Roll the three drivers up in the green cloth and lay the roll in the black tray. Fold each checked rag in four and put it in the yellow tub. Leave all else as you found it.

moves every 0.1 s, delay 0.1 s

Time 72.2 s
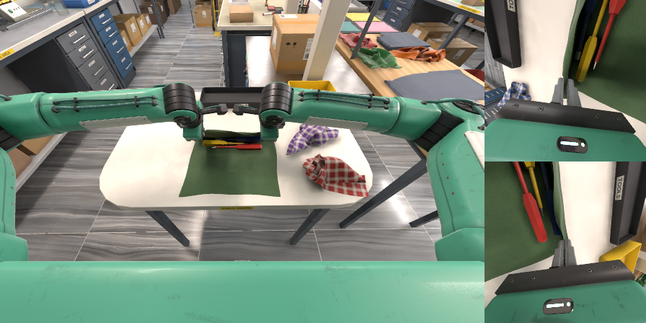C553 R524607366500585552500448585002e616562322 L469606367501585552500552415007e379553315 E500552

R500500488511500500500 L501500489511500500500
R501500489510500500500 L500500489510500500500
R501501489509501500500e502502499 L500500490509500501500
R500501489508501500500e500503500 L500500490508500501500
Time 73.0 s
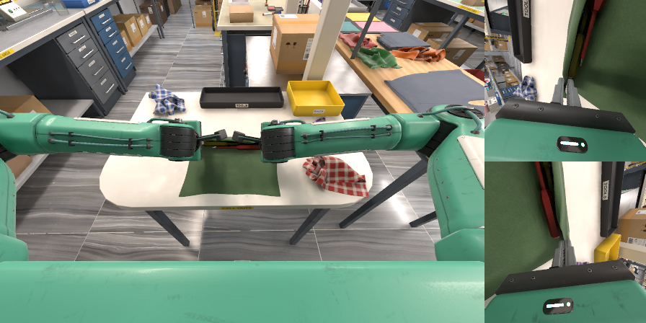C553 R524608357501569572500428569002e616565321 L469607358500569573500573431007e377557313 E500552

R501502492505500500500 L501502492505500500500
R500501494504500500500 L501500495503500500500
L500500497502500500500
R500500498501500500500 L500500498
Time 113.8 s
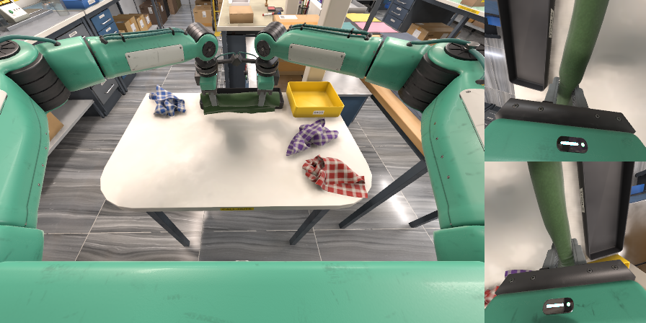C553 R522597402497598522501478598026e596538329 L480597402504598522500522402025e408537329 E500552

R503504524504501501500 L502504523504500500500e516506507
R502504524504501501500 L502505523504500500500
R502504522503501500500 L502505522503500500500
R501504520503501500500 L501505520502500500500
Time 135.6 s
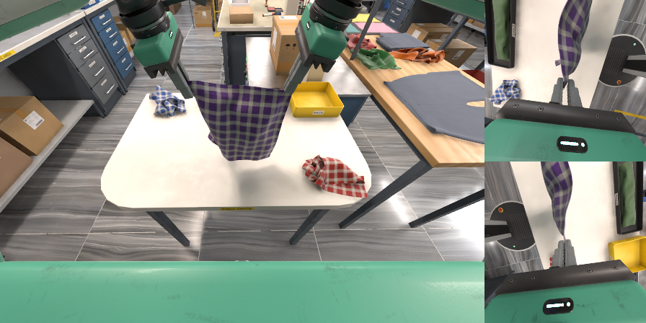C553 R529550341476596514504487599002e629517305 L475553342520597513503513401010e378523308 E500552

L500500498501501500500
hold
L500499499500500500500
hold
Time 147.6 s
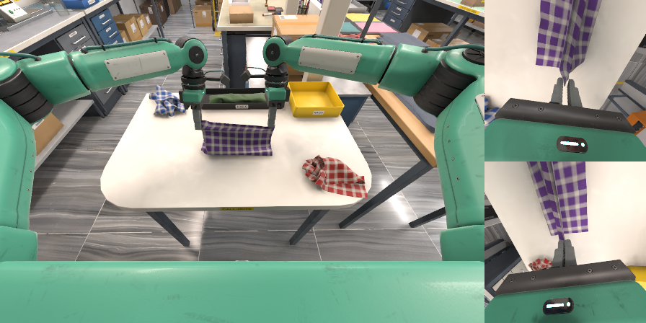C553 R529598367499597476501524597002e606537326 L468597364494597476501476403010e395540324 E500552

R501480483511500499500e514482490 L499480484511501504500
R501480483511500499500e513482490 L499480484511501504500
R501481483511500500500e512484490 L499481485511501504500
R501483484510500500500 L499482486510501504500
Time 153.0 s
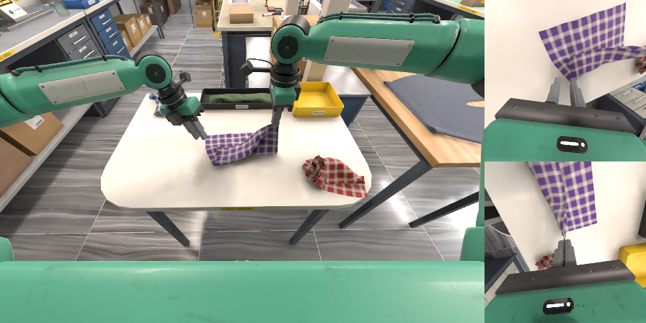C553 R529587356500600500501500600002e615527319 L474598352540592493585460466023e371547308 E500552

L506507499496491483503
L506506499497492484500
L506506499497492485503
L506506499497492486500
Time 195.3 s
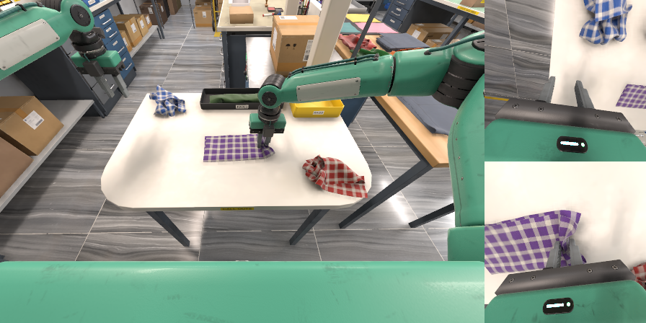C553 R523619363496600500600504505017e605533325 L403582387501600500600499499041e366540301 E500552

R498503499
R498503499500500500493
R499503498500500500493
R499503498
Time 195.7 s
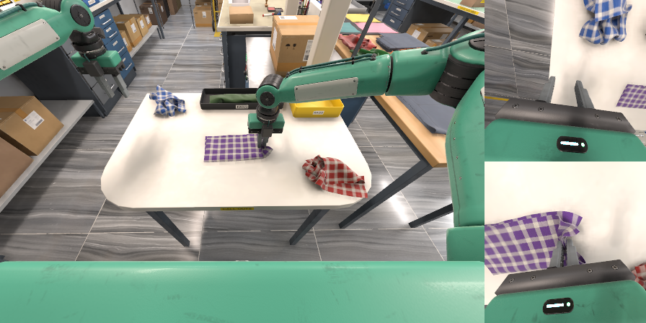C553 R522619363496600500600504505008e604533326 L403582387501600500600499499041e366540301 E500552

R498503499
hold
hold
R500503499
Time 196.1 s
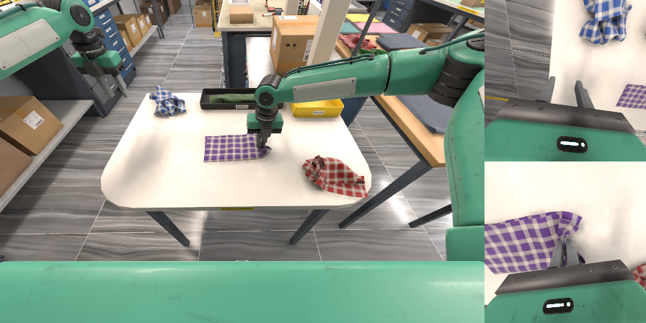C553 R521619363497600500600503505007e603533326 L403582387501600500600499499041e366540301 E500552

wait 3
R500500498
R498496498500500499500
R496490499
R495484499500500499495
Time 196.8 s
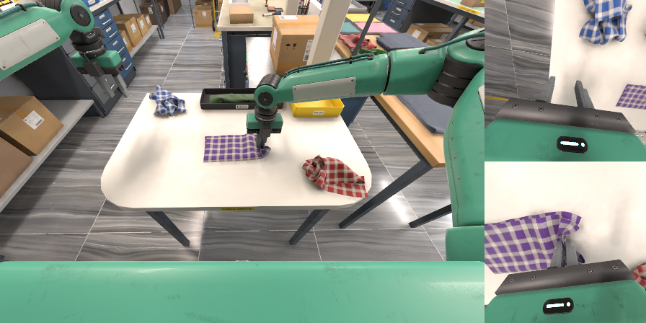C553 R521618363498600500600502505005e602531326 L403582387501600500600499499041e366540301 E500552

R495481498500501499500e492488500
R496482498500501498500
R497485499
R498490498500500499500
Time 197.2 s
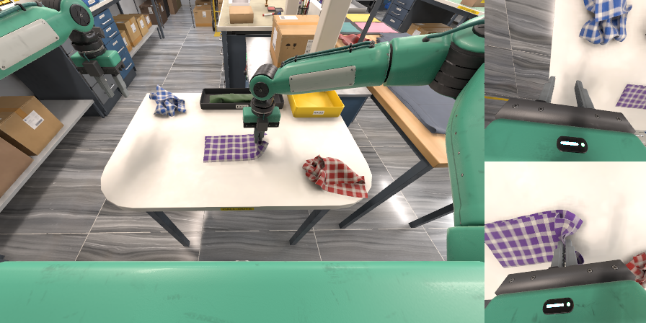C553 R518611363500600500600500504004e600527326 L403582387501600500600499499041e366540301 E500552

hold
R500498499
hold
hold
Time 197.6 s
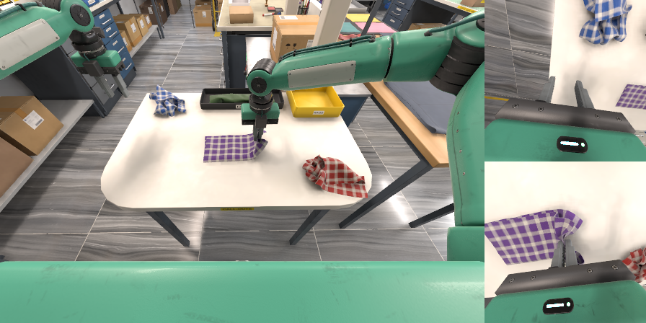C553 R518609363500600500600500504004e599526326 L403582387501600500600499499041e366540301 E500552

hold
R499496499500500499500
R495493499500500498500
R490489498500500496500
R486486498500500495500
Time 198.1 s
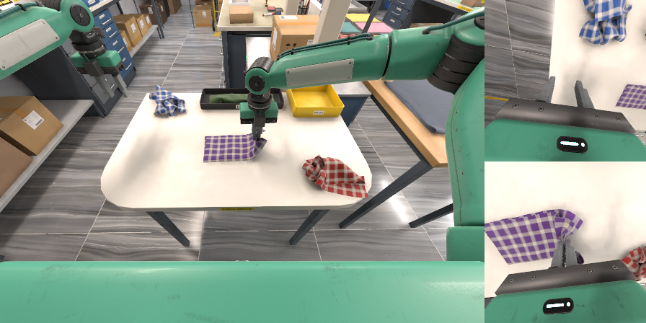C553 R516608362502600500600498504004e596524326 L403582387501600500600499499041e366540301 E500552

R482484498500499494500
R481484498501499493500
R481488498501500492500
R481491498500500492500e463493504
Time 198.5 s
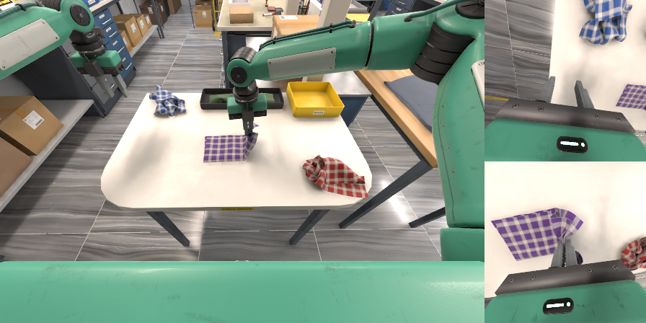C553 R508601362512599500599488505004e584520328 L403582387501600500600499499041e366540301 E500552

R481496498500500492500
R481500498500500491500
R480503497500500491500
R479504498500500490500
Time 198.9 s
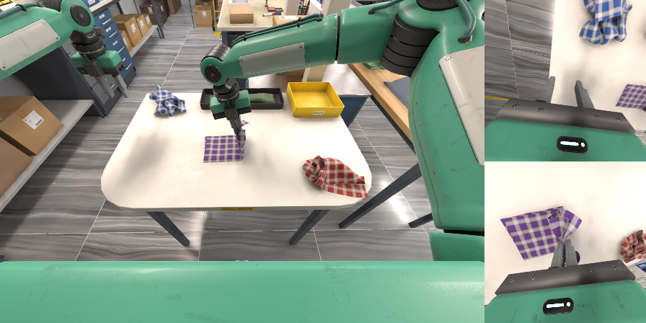C553 R499601362524597499597476505004e568520330 L403582387501600500600499499041e366540301 E500552

R479505498501500490500
R479506498501499490500
R482506498500499490500e459510497
R484506498500500491500e461510496
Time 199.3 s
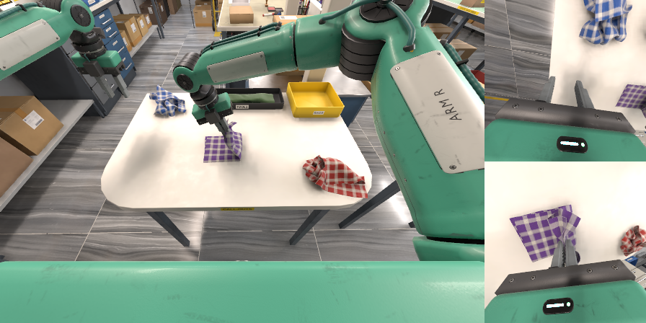C553 R490603361538592500592462506004e551523329 L403582387501600500600499499041e367540301 E500552

R485507498501500492500e463512496
R487508498501500492500e466515496
R488509498500500492500e467517495
R488510499500500492500
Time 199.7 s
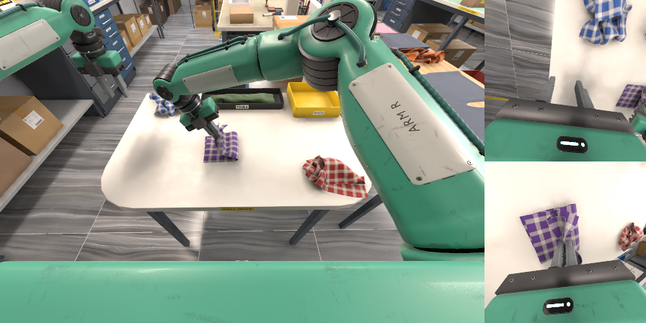C553 R484607361550587500587450505004e537528327 L403582387501600500600499499041e367540301 E500552

R489510499500500492500
R491510498500500493500
R494507498501500495500
R497504498501499497500
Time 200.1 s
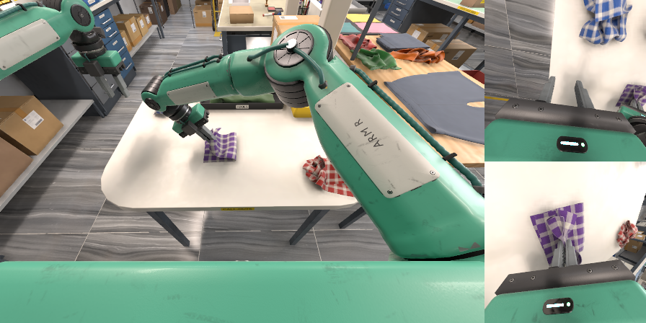C553 R479611361559581499580441505004e527534325 L403582387501600500600499499041e367540301 E500552

R499501499
hold
hold
hold
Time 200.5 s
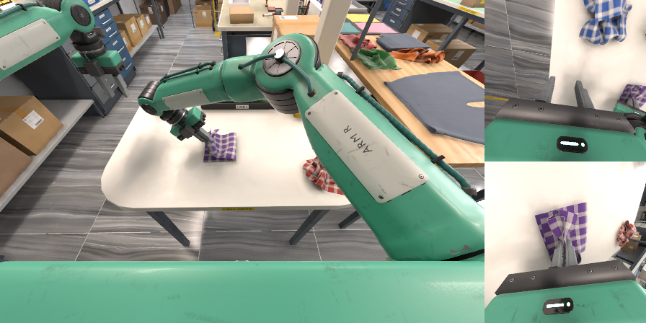C553 R478612361560580500580440506004e525535324 L403582387501600500600499499041e367540301 E500552

R502499499500501500511
hold
R501499499
hold
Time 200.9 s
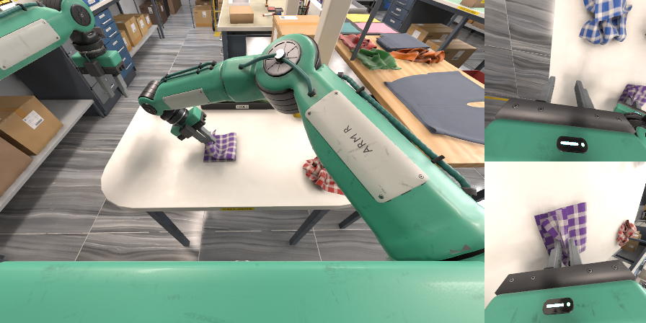C553 R478612361560580499580440505015e525535325 L403582387501600500600499499041e367540301 E500552

R501499499500499500515
R501499499
R500499499
R497498499500500502500
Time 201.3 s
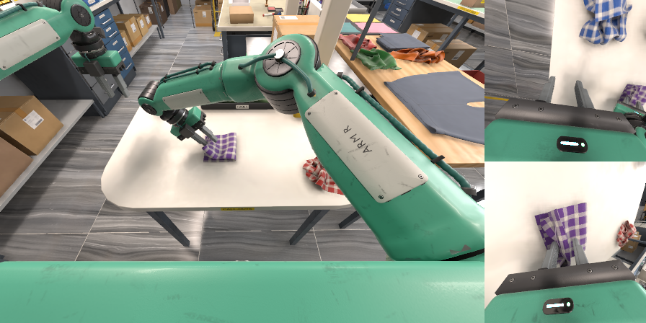C553 R478612361560580500580440506030e525535324 L403582387501600500600499499041e367540301 E500552

R494497499500500504503
R490494499500501507500
R487492498500501509500
R488491498500500510500
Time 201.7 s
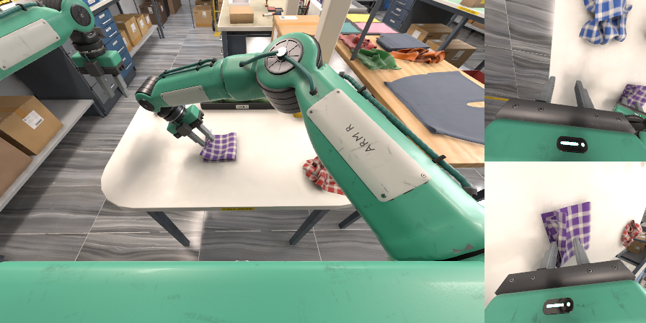C553 R473610361553585499585447505033e526534325 L403582387501600500600499499041e367540301 E500552

R491491499500500511504e508492502
R495489500500500510500
R499488499500500509503
R501486498500500509500
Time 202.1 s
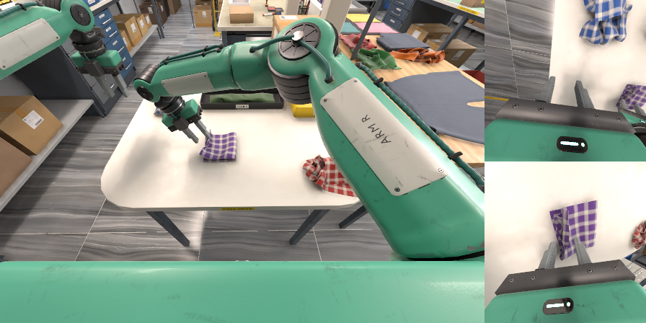C553 R470606361540592499592460505040e532529326 L403582387501600500600499499041e367540301 E500552

R503485498500500509500
R504486499500500509500
R505487499500500509505
R505489498500500508500
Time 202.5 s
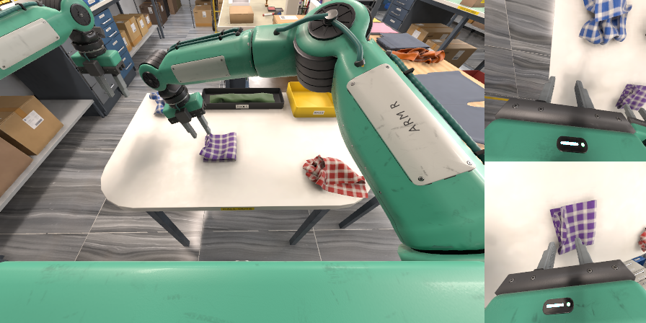C553 R472600361528596500596473505045e542525328 L403582387501600500600499499041e367540301 E500552

R507492498500500507503
R510496498500500507500
R515499499500500508503
R521501499500500508500e533499505
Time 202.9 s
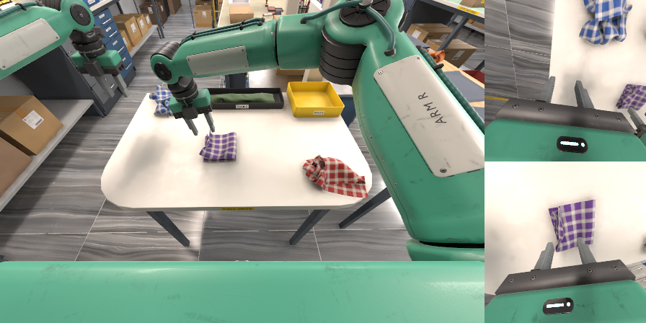C553 R475599360517599500598483506051e553523330 L403582387501600500600499499041e367540301 E500552

R527502498500500507503e537499504
R530502498500500507500e539499502
R531502498500500507503
R529502498500500506500
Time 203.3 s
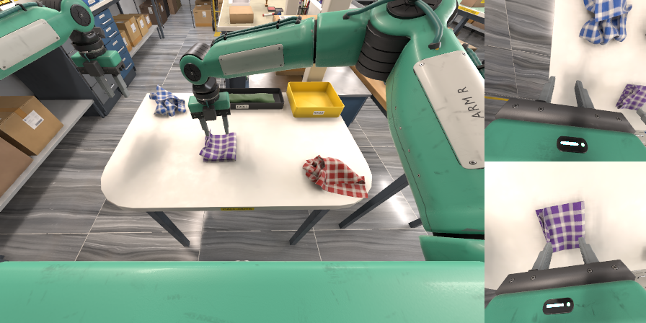C553 R487600360506600500600494506057e570522330 L403582387501600500600499499041e366540301 E500552

R526502498500500505503
R521501498499500504500
R515500499
R508500499500500501500
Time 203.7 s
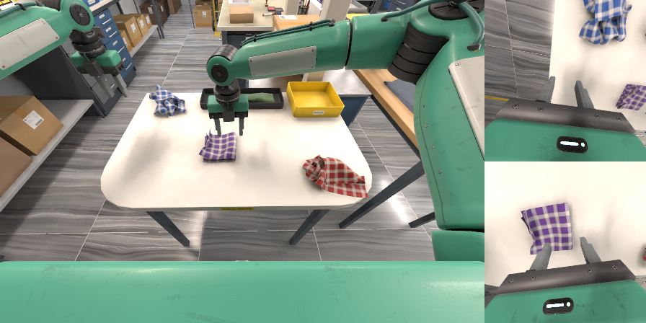C553 R496601360500600500600500506060e582523329 L403581387501600500600499499041e366540301 E500552

hold
hold
hold
R501502499500501500494
R501506500500501501487
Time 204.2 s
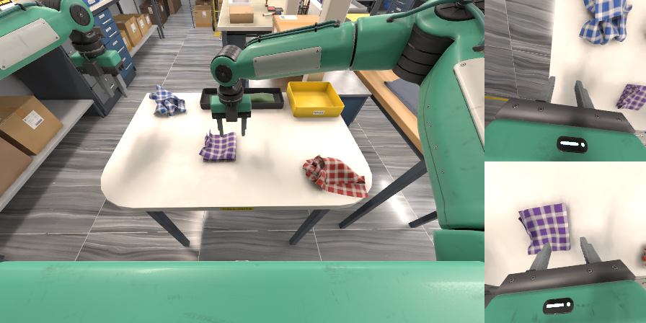C553 R496601360500600500600500506058e583523329 L403582387501600500600499499041e366540301 E500552

R502510500500501503500e502506502
R502513500500502503494
R502515500500502503500
R502517500500502503493
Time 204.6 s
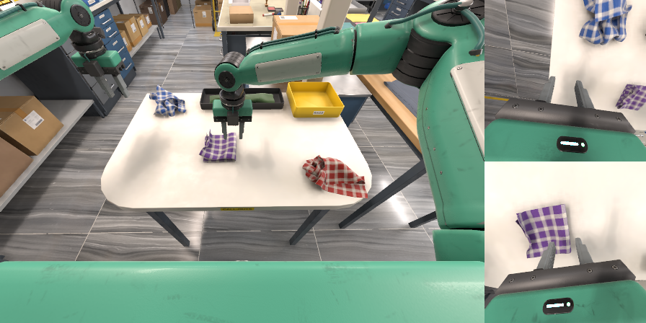C553 R497606360497600500600503503041e584526330 L403582387501600500600499499041e366540301 E500552

R502516500500502503500
R501514499
R501511499
R501509499
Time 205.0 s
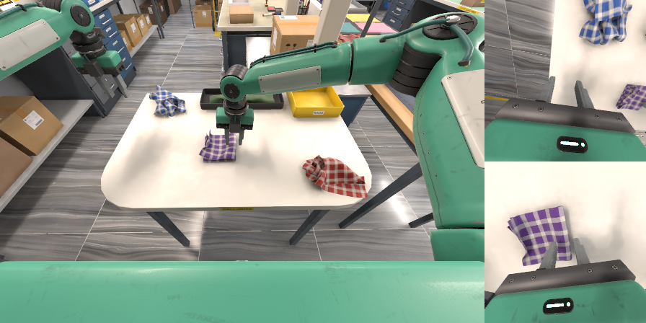C553 R497613360494600500600506501034e585531331 L403582387501600500600499499041e366540301 E500552

R501508500
R501508500
R501507499
R501506499
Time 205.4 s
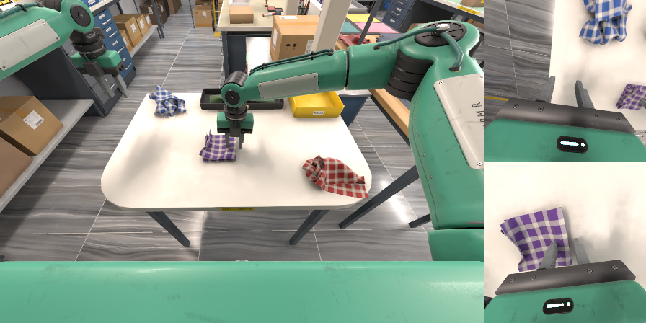C553 R497617360494600500600506501034e585533331 L403582387501600500600499499041e366540301 E500552

R501504499
R501502499
hold
hold
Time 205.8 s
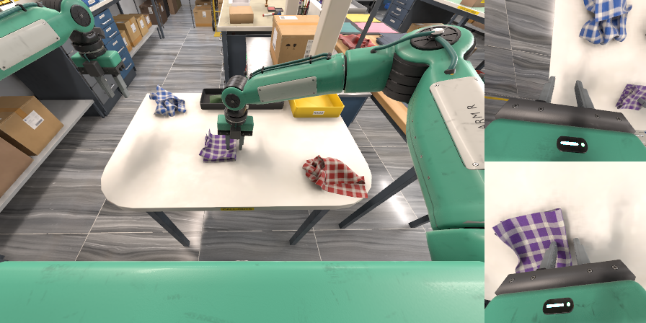C553 R497619360494600500600506501034e585534332 L403582387501600500600499499041e366540301 E500552

R500500499
hold
R501501499
R501501499500500501495e499500500
R500501499
R499501499500500500494
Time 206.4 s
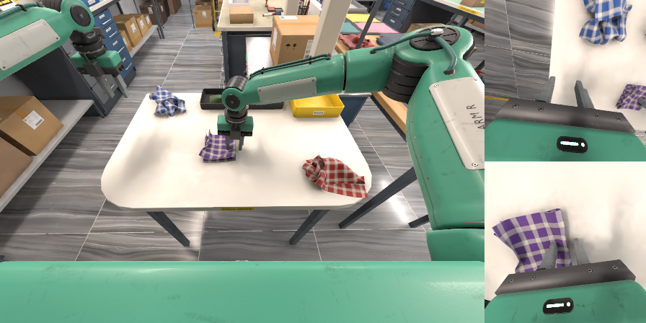C553 R497619361493600500600507501029e585533332 L403582387501600500600499499041e366540301 E500552

R498501499
R498501499500500499495
R498501498
R498501498500500500493
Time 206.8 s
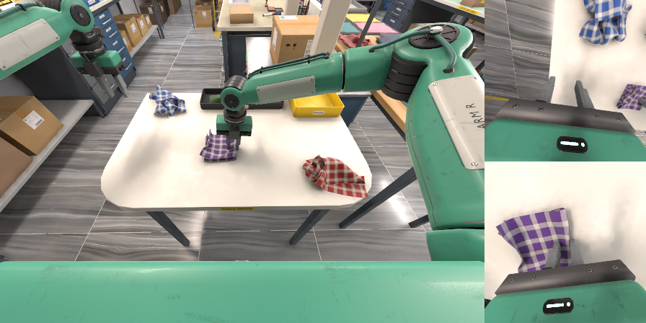C553 R496619361493600500600507501020e583533332 L403582387501600500600499499041e366540301 E500552

R498501499
R498502499500500500493
R499502499500500500493
R499504498
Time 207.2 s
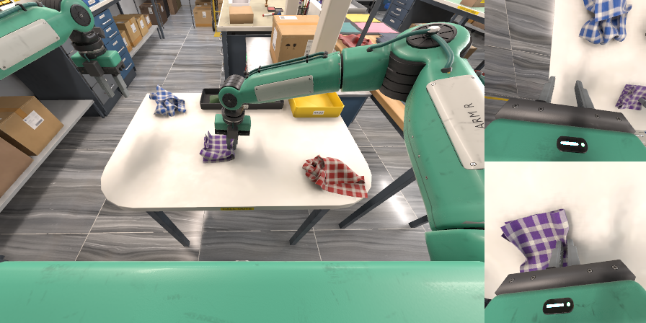C553 R495618361493600500600507501009e583533332 L403582387501600500600499499041e366540301 E500552

R499504499
R499504499
hold
hold
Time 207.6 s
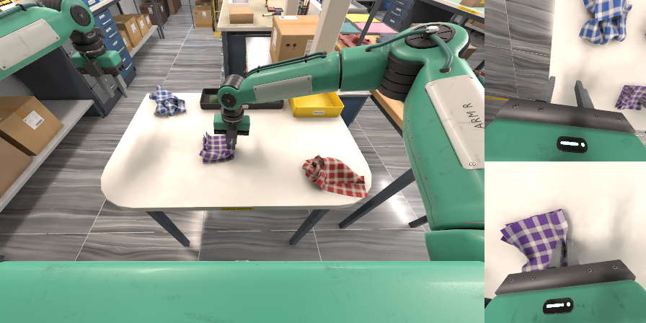C553 R494618361493600500600507501009e582533332 L403582387501600500600499499041e366540301 E500552

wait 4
R501502498
R501500499
R500496499
R500492499
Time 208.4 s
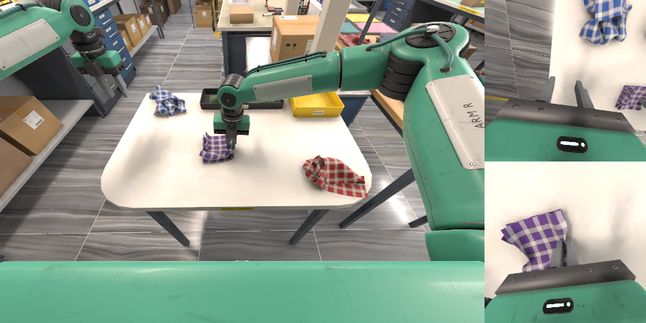C553 R494617361493600500600507501007e582533332 L403582387501600500600499499041e366540301 E500552

R501488499
R501485500500500500495
R501483500
R501482500
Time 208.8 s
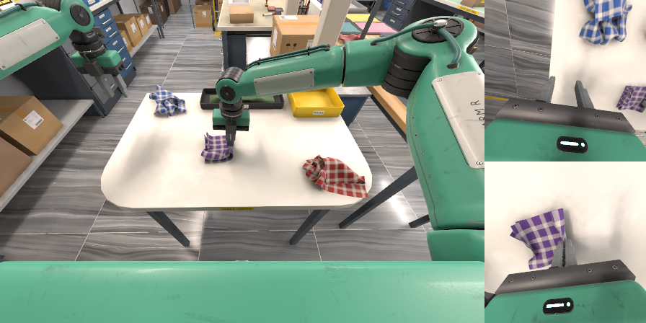C553 R494612361493600500600507501003e583530331 L403582387501600500600499499041e366540301 E500552

R503482501e501492498
R506480503e504490497
R510477506500500501500e508491496
R512476507
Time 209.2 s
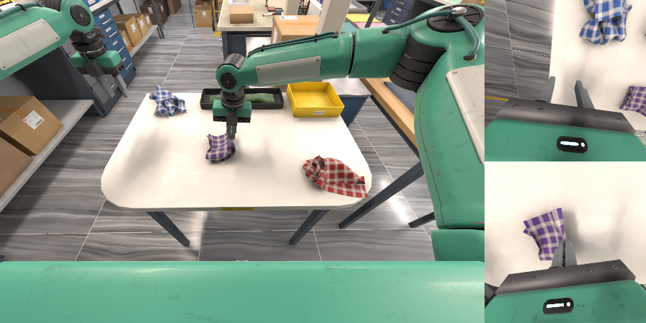C553 R496604362493600500600507501003e585526330 L403582387501600500600499499041e366540301 E500552

R515475508500500502500
R516474509
R515476508
R513479507500500501500
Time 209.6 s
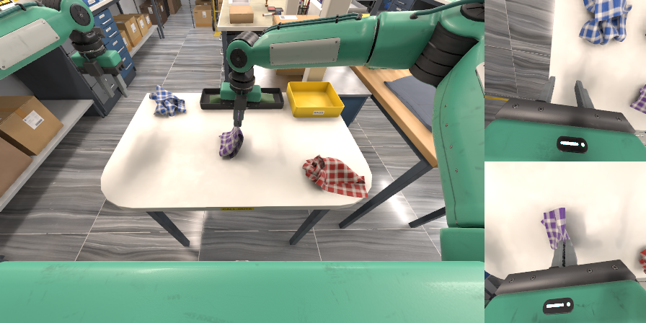C553 R502593366491600500600509501003e591523327 L403581387501600500600499499041e366540301 E500552

R510485505
R508490503
R504495501
R502498500
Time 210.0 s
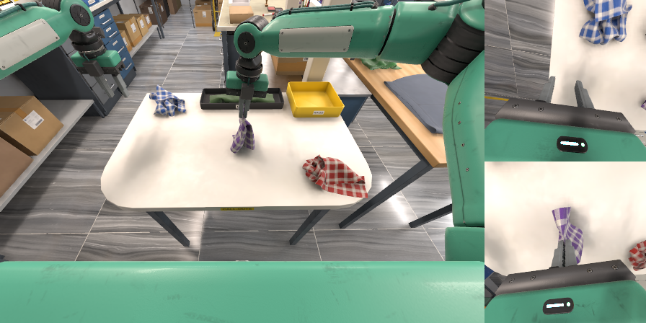C553 R505589368490600500600510501003e594521326 L403582387501600500600499499041e366540301 E500552

hold
hold
R501499499500500501500
Re499498500
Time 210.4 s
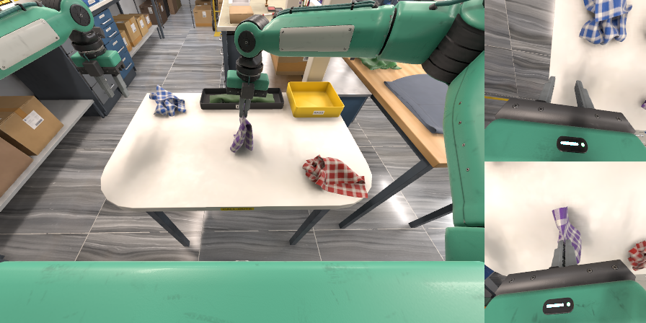C553 R505589368490599500599510501003e594522326 L403582387501600500600499499041e366540301 E500552

hold
hold
hold
hold
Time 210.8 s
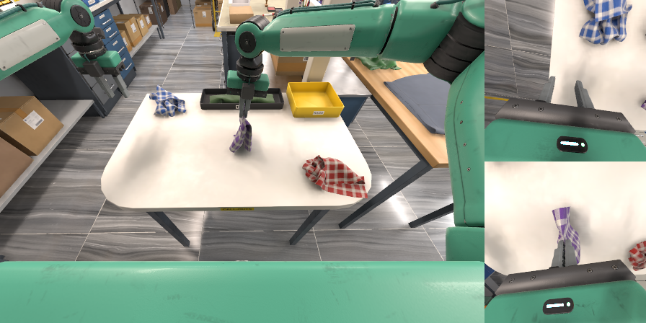C553 R505589368490599500599510501003e594521326 L403582387501600500600499499041e366540301 E500552

hold
hold
hold
hold
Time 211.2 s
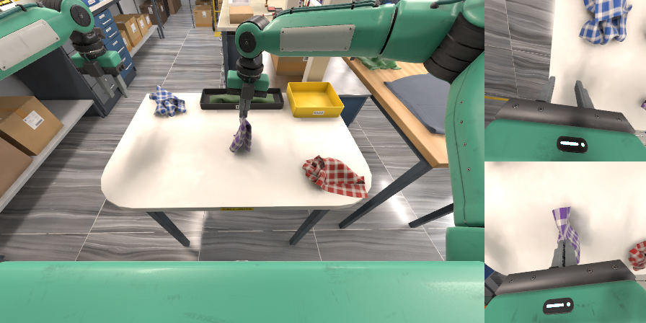C553 R505589368490599500599510501003e594521326 L403582387501600500600499499041e366540301 E500552

hold
hold
hold
hold
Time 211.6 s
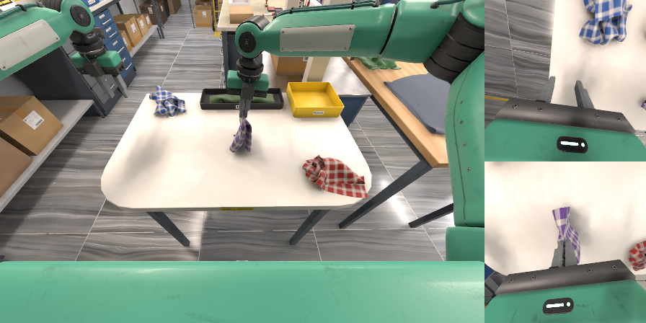C553 R505589368490599500599510501003e594521326 L403582387501600500600499499041e366540301 E500552

hold
hold
hold
hold
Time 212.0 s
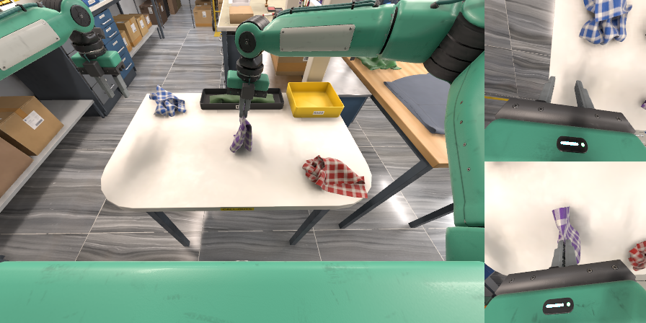C553 R505589368490599500599510501003e594521326 L403582387501600500600499499041e366540301 E500552

hold
hold
R504498501
R509496505
R515493511501500501500
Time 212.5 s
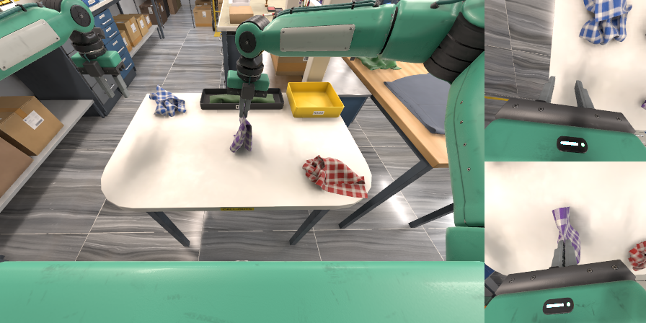C553 R506589369490599500599510501003e595521326 L403582387501600500600499499041e366540301 E500552

R521491516
R526489521
R530487524501500500500
R534486527502501501500
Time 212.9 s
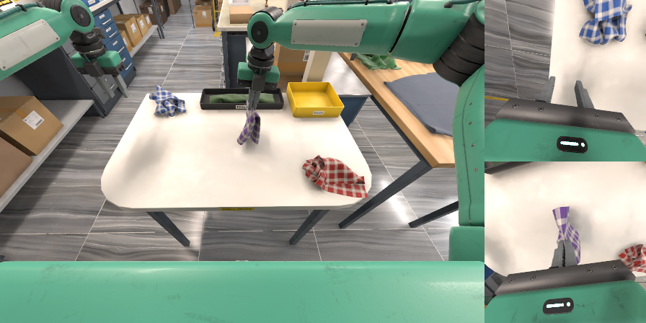C553 R515585377489599500599511501003e600522324 L403582387501600500600499499041e366540301 E500552

R536486529e511501496
R538486531502500501500e508501497
R538487532e505503499
R537488532502500501500e503504500
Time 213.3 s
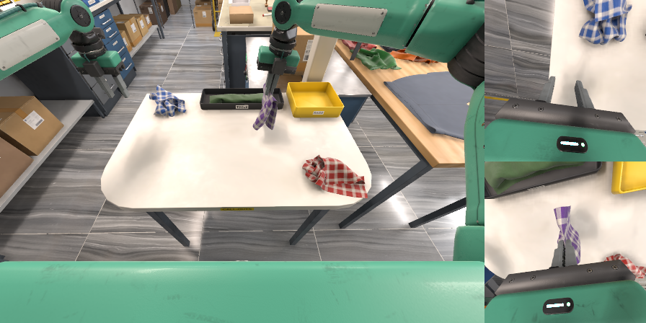C553 R531579390488599503599512501003e605522322 L403582387501600500600499499041e366540301 E500552

R535490531
R532492528502501501500
R530495526
R527498524502500501500
